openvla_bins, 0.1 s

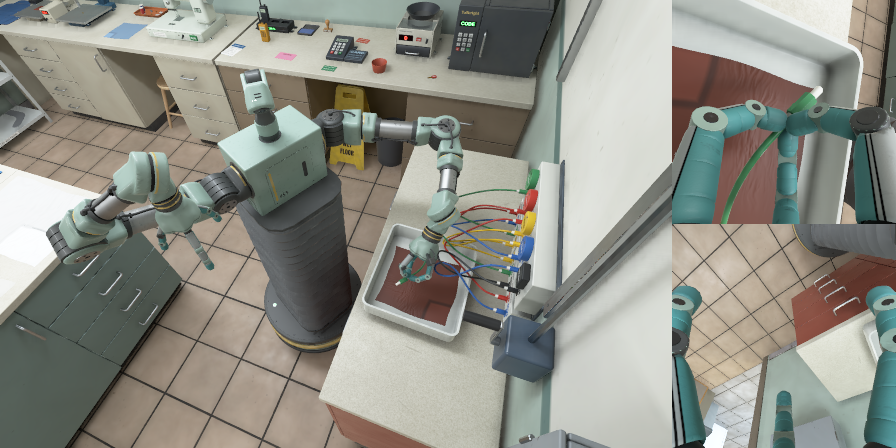R -342 45 872, 8 60 79, 99 -11 -2, 142, tips 0 -82 147, 71 41 147, -71 41 147. L 234 173 1136, -35 86 38, -83 -10 -55, 3, tips 0 11 130, 8 -1 134, -9 -1 134. Base. Camera 1132, -8 -60 -79

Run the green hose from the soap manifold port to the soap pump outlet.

128 128 128 128 128 128 255 128 128 128 128 128 128 128 128 128 129 118 123 127 158 133 0 128 128 128 128 128 128 128 128 128 128 128 128
